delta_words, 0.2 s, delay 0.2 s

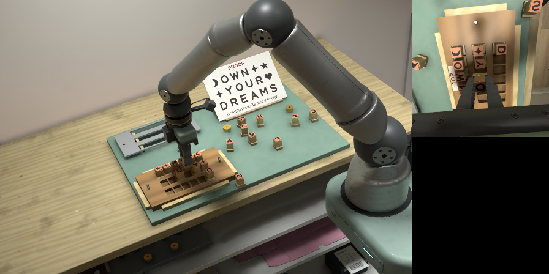R -172 1013 1225, 0 100 0, 41 0 -91, 17. Base. Camera 1107, -7 61 79, 99 12 0

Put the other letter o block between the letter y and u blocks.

R down 8 near 1 tipaway 0 close 17
